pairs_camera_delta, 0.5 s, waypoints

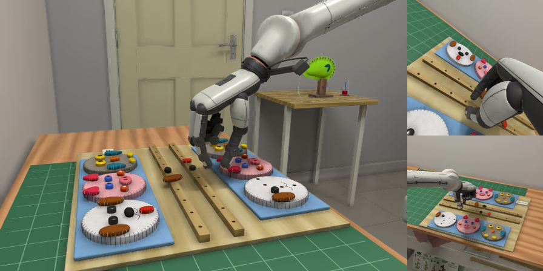R 26 51 728, -6 97 24, -96 1 -29, 6, tips 22 46 176, 22 85 177, 9 62 105, -14 57 93, -30 55 84. Base. Camera 321, 1 -96 -26

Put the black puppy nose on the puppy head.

position x=-109 y=-11 z=+74 rotation rx=-0.2 ry=+1.2 rz=+2.5 grip=+1 thumb thumb_x=+0 thumb_y=+1 thumb_z=+0 index index_x=-1 index_y=+2 index_z=+1 middle middle_x=+0 middle_y=+0 middle_z=+1 ring ring_x=+0 ring_y=+1 ring_z=+0 little little_x=+0 little_y=+0 little_z=+0 | base forward=+0 left=+0 turn_left=+0.0
